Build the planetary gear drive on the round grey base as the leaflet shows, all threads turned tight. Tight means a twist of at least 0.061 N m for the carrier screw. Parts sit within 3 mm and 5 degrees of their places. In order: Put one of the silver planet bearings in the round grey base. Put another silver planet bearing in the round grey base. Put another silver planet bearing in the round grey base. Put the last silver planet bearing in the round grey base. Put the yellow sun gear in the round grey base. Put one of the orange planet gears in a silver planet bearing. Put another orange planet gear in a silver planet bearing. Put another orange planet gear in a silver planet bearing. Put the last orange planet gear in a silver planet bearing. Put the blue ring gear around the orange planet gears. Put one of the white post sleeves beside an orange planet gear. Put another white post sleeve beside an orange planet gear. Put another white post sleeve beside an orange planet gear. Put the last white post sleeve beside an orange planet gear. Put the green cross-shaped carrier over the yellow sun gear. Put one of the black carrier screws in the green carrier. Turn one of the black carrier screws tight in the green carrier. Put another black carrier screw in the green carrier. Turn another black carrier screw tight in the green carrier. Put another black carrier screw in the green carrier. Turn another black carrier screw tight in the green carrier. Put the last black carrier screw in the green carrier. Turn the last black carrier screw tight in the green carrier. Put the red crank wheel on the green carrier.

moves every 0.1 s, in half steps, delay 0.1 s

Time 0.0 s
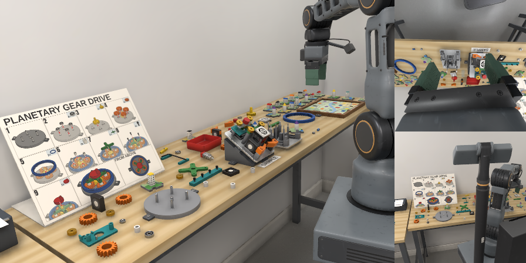C517 R591557551499600500452500412094e603494468

hold
B500500502
B502500506
B504500513
B505500521
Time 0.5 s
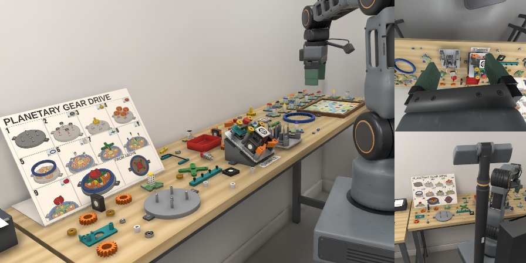C517 R589557550499600500453500412094e603494469

B506500528
B508500533
R497500500 B510500539
B512500545
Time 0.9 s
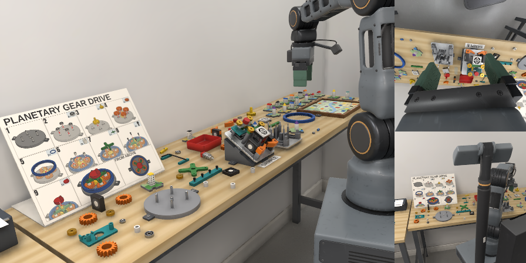C517 R578557549499600500461500408094e599494469

B513501551
B514501555
B516501559
B517501563
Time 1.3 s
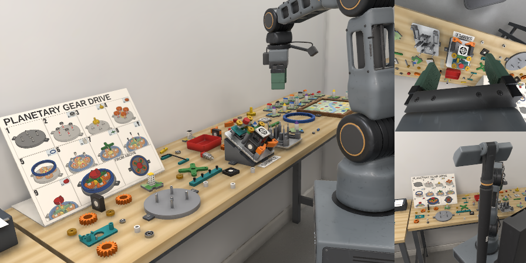C517 R558557544499600500476500403094e592494468

B518501569
B519501573
R499500498 B520501576
B520502578
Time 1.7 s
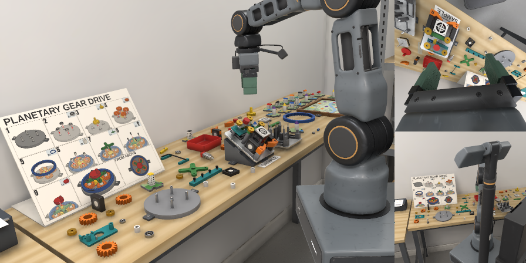C517 R532557532499600500497500400094e582494465

B521502581
B521502582
B521502583
B522502584
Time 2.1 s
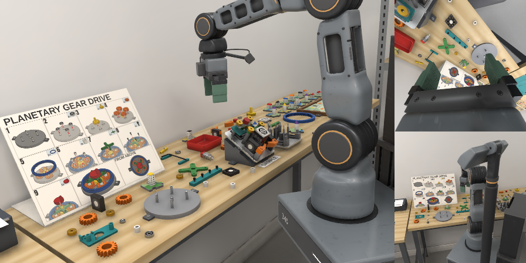C517 R506557512500600500521500402094e571494460

B522502584
B522502584
B522502583
B521502581
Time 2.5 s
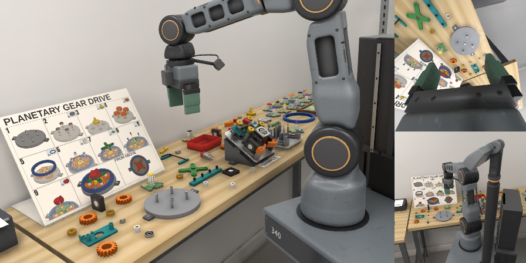C517 R486557485500600500546500411094e562494451

B521502580
B520502578
B520502575
B519502571
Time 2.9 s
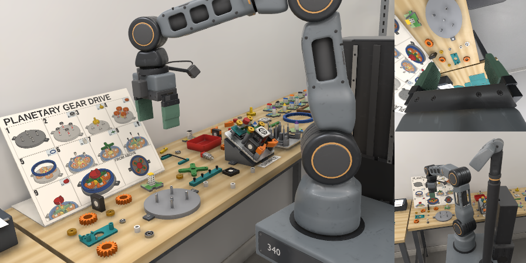C517 R473557456500600500566500425094e555494441

B518502567
B516502563
B515502559
B514502554
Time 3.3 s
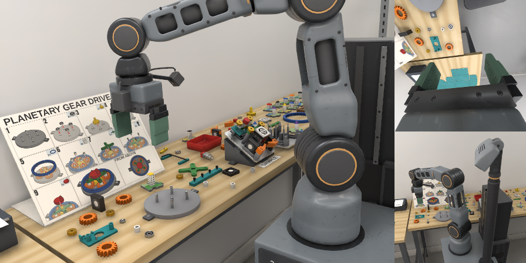C517 R468557429500600500580500440094e552494431

B513501549
B511501544
R499500502 B510501539
B508501533
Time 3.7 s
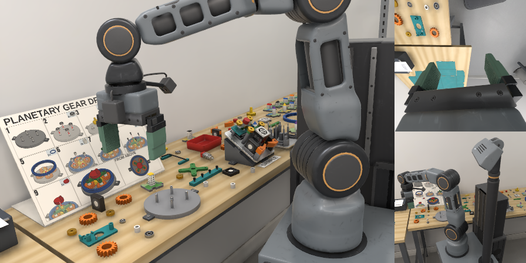C517 R468557410500600500588500452094e550494424

B507501527
B505501521
R501500501 B503501515
R500500503 B502501508
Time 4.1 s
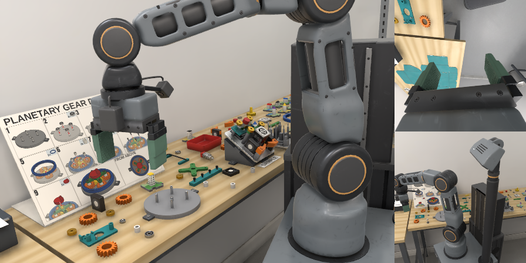C517 R469557400500600500591500459094e550494420

B499501503
B494501499
B488501498
B481501499
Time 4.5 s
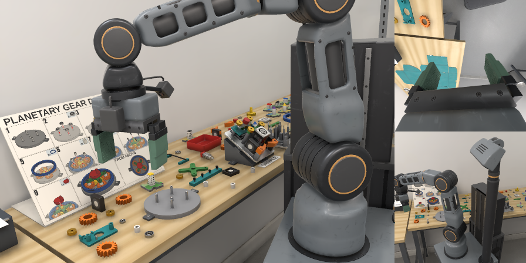C517 R470557402500600500591500459094e550494420

B475501499
B469501500
B463500500
B458500499
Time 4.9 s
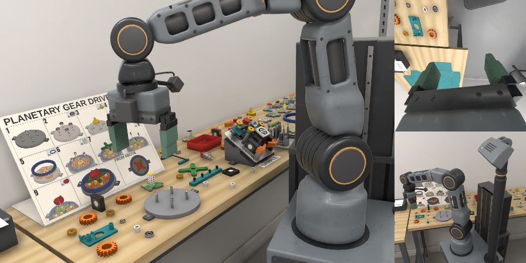C517 R474557415500600500590500456094e554494430

B453500496
B448500493
B444500492
B440500491
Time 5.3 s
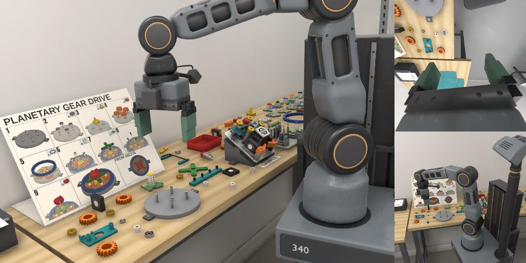C517 R483557437500600500589500454094e563494448

B437500490
B434500488
B431500486
B429500485
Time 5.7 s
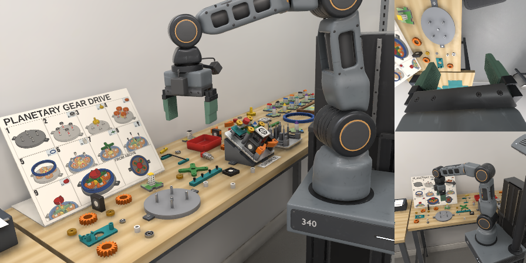C517 R495557466500600499587500450094e576494473

B428500484
B427500483
B427500483
B428500482
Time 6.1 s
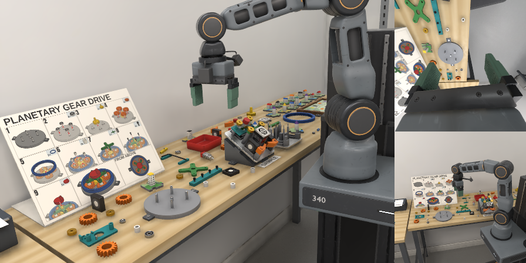C517 R511557497500600499584500446094e592494501

B429500481
B430501481
B432501482
B435500484
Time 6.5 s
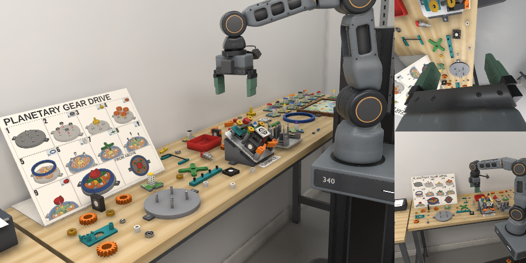C517 R528557529500600499581500441094e609494528

B439500486
B442500485
B446500485
B450500487
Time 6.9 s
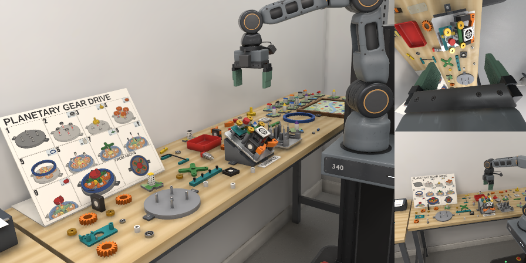C517 R543557554500600499579500438094e624494550

B456500488
B461500490
B466500491
B472500492
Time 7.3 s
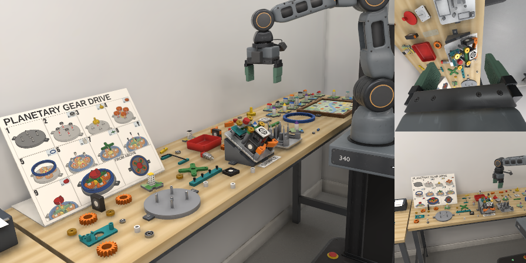C517 R555557571500600499577500436094e637494566

B479500494
B485500496
B491500498
hold
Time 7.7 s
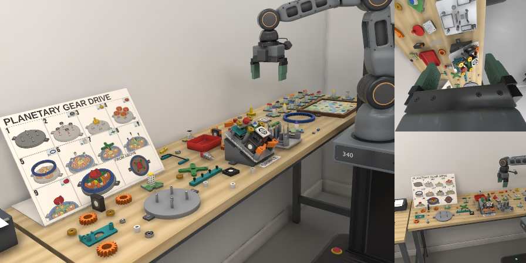C517 R560557580500600499575500434094e643494574

hold
R496506514500504500500 B500500500
R496514535500508500500
R491526562500512500500
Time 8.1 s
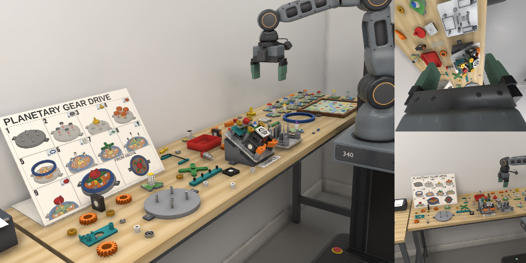C517 R560558582500600499574500433094e643494575

R486534582500518500489
R485538596500520500500
R486540601500522500474
R484540600502522501500
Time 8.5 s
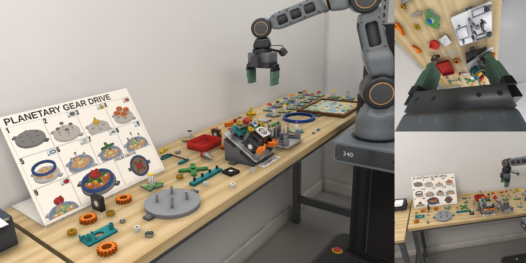C517 R557565600500600499564499424094e637495578

R484542600503522499463
R483542602503522499500
R483542602502522501466
R484540600502522501500
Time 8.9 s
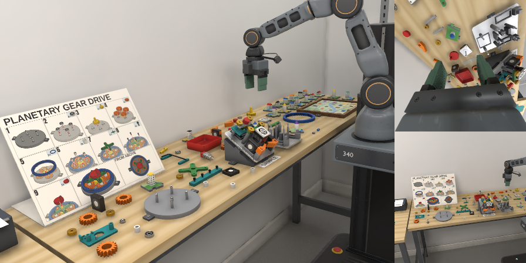C517 R554574622500600499551499414059e627499586

R484540600500522500476
R484540600500522500500
R484542600502522501500
R484542600502522501500
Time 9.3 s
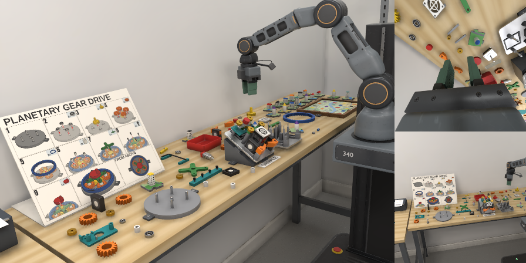C517 R550583644500600499536499407030e618506598

R484542600502522501500
R484540600503522499500
R484540600503522499500
R484540597500520500500
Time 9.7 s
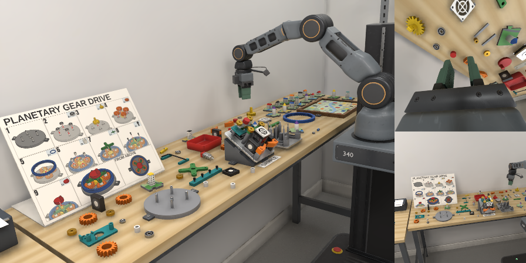C517 R547592666500600500520500402030e609518611

R485538591500520500500
R489534566502514501500
R492526537502508501500
R496512514502504501500
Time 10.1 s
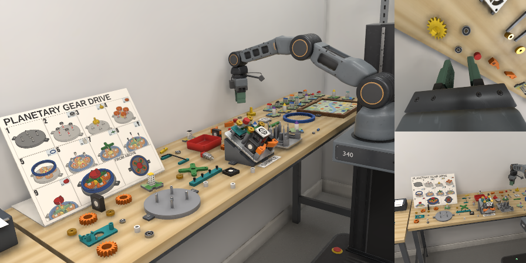C517 R544600683500600499508499400030e604536624

R498504503
hold
hold
R500500500
hold
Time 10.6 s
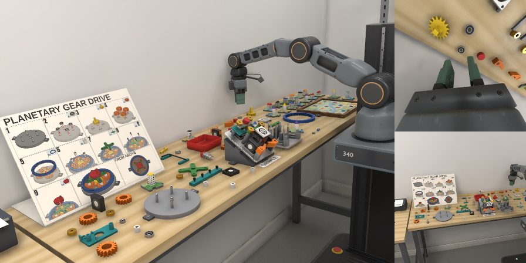C517 R544601684500600500507500400030e603539625

R500500500500504500500
R499500497500510500500
R499502497500516500500
R499506497500518500500
R501522498500514500500
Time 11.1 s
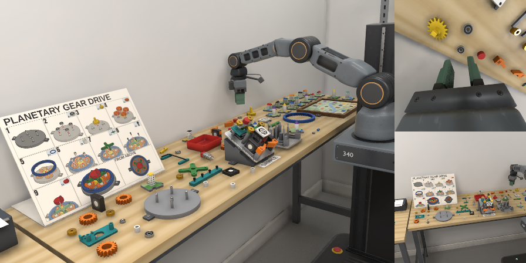C517 R544601683500600500500500400030e603538625

R501536498
R501544498
R501546498
R500546500
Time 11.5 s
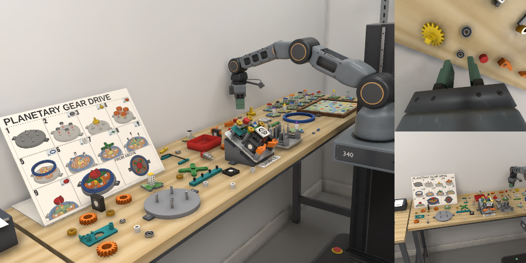C517 R544608683500600500494500400030e602540625

R500542500
R500528500
hold
hold
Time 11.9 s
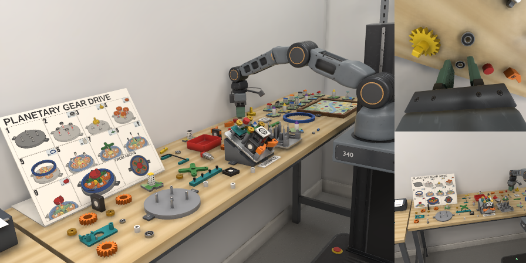C517 R544616683500600500494500400030e602543626

hold
R500504500
R500510500
R500512500
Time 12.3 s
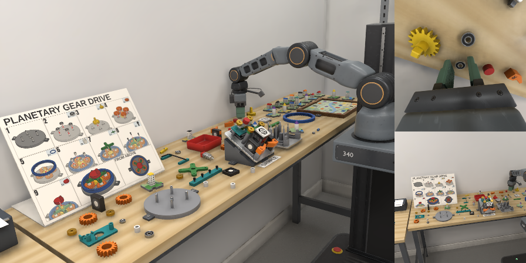C517 R544617683500600500494500400030e602543626

R500512500
R500510500
R500508500
hold
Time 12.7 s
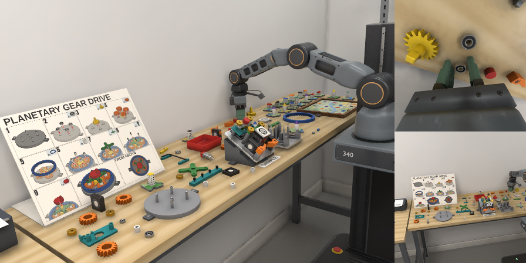C517 R544619683500600500494500400031e601544627

R500504500500500500479
hold
hold
hold
hold
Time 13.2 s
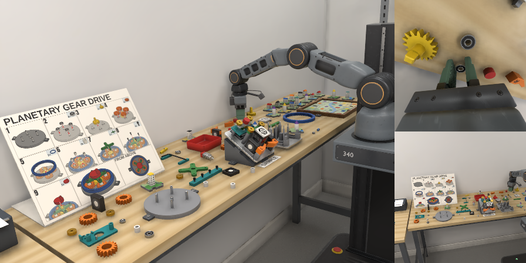C517 R544619683500600500494500400021e601544627

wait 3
R500492500
R500478500
R500450500
R499428497
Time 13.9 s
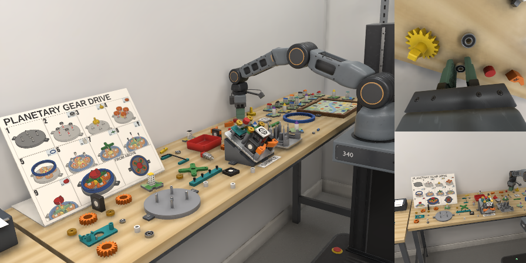C517 R544617683500600500494500400021e601543626

R497420475
R495426446
R491450418
R491478399
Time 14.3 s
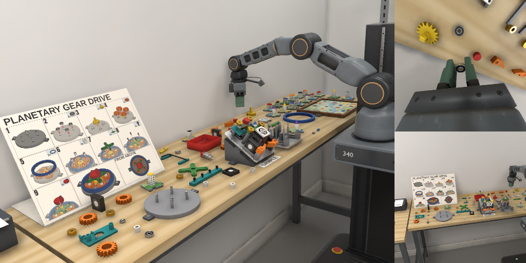C517 R543601677500600500494500400021e604533621

R490494389
R490496389
R489496391
R489496398
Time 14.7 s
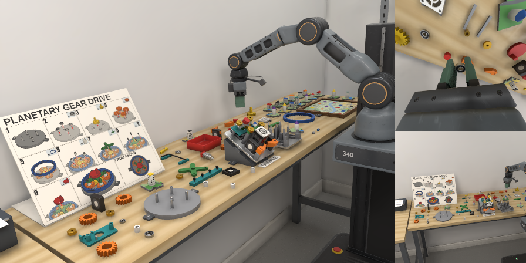C517 R541598654500600500494500400021e606519608

R492496423
R495496450
R497498477
R500500493
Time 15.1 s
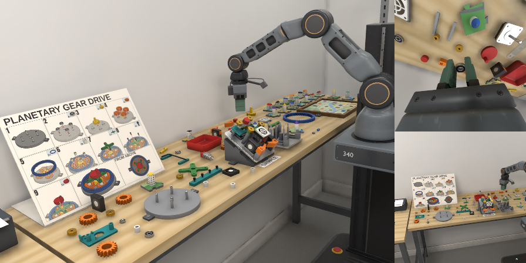C517 R540597637500600500494500400021e607514600

hold
hold
B501500499
B510500493
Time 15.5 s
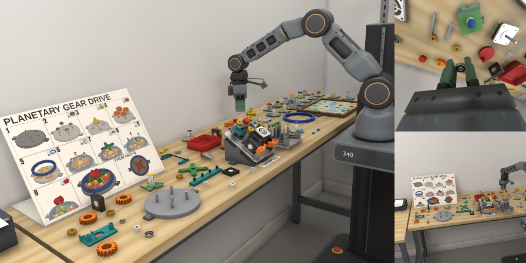C517 R540597636500600500494500400021e607513600

B525500482
B539499471
B546499466
R499500502 B543499468
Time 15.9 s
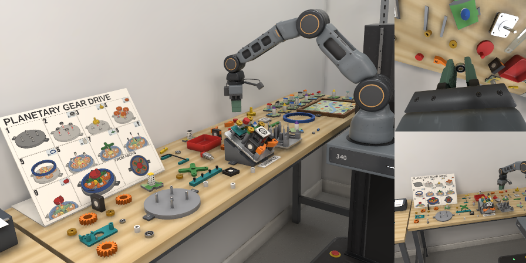C517 R534597635500600500488500401021e601513595

B533499477
B517500488
R502500501 B510500499
B518500502
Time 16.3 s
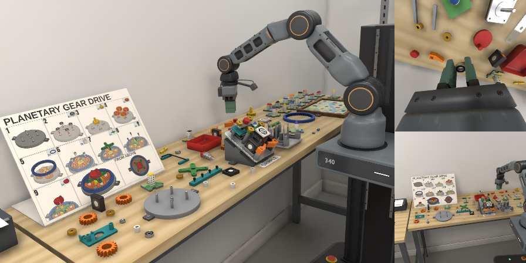C517 R529598634500600500482500402021e592514589

B534500501
B547500501
B554500500
B555500500
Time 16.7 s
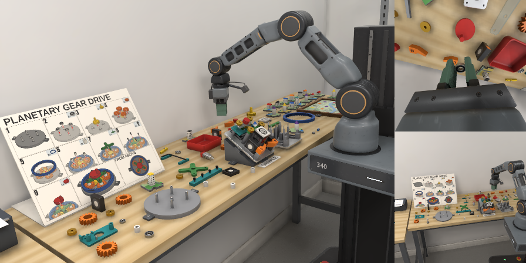C517 R517598622500600500482500402021e582514580

B551500499
B543500499
B530500499
B514500500
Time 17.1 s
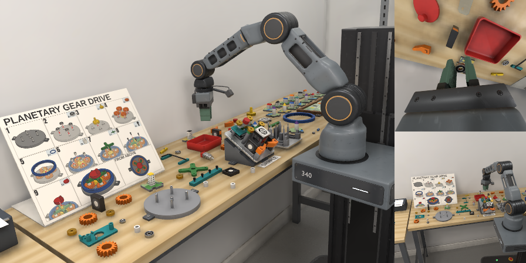C517 R502598609500600500482500402021e566514566

hold
hold
hold
hold
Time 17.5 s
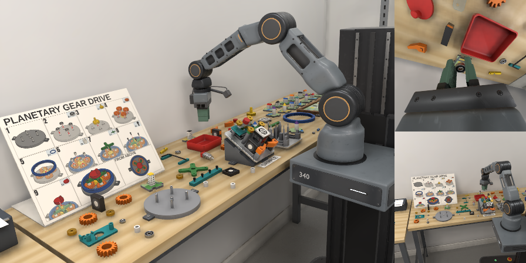C517 R501598608500600500482500402021e563514563

hold
E499500
E486500
E460500
E433500
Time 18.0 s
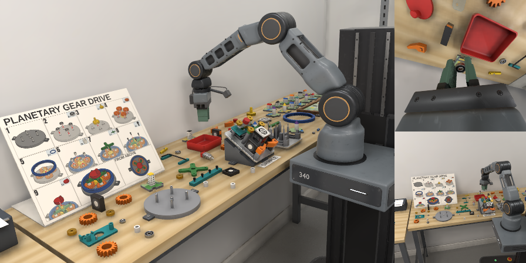C517 R500598608500600500482500402021e563514563

E419500
E428500
hold
hold
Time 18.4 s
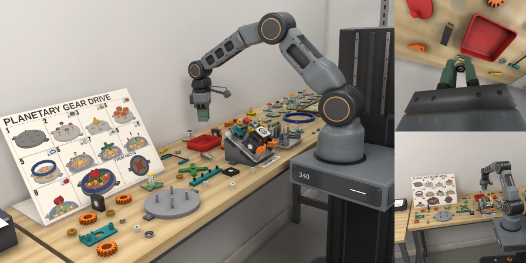C517 R500598608500600500482500402021e563514563

hold
hold
hold
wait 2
R497500484
